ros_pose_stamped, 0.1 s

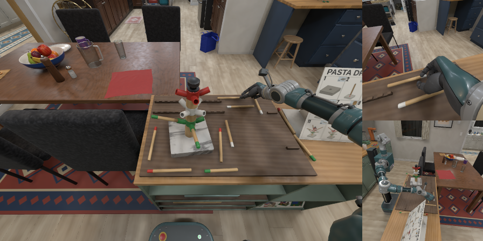R 697 -328 61, 32 53 -79, 85 -53 -1, 5, tips 15 32 124, 16 62 125, 6 43 74, -10 40 66, -22 39 60. Base. Head 0 50. Camera 130 -5 535, 64 0 -77, 0 -100 0
pose: {position: {x: 0.6974, y: -0.3285, z: 0.0613}, orientation: {x: -0.828, y: -0.456, z: -0.282, w: 0.164}}
gripper: {position: 0.0054}
thumb: {thumb_x: 0.0152, thumb_y: 0.0320, thumb_z: 0.1242}
index: {index_x: 0.0159, index_y: 0.0616, index_z: 0.1254}
middle: {middle_x: 0.0062, middle_y: 0.0433, middle_z: 0.0740}
ring: {ring_x: -0.0101, ring_y: 0.0403, ring_z: 0.0658}
little: {little_x: -0.0217, little_y: 0.0391, little_z: 0.0595}
base: {forward: 0.0000, left: 0.0000, turn_left: 0.000}
head: {pan: -0.001, tilt: 0.873}

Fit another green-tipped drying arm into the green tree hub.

pose: {position: {x: 0.6910, y: -0.3328, z: 0.0634}, orientation: {x: -0.871, y: -0.370, z: -0.294, w: 0.138}}
gripper: {position: 0.0052}
thumb: {thumb_x: 0.0151, thumb_y: 0.0321, thumb_z: 0.1242}
index: {index_x: 0.0156, index_y: 0.0620, index_z: 0.1256}
middle: {middle_x: 0.0061, middle_y: 0.0435, middle_z: 0.0741}
ring: {ring_x: -0.0101, ring_y: 0.0402, ring_z: 0.0661}
little: {little_x: -0.0215, little_y: 0.0390, little_z: 0.0597}
head: {pan: -0.003, tilt: 0.872}
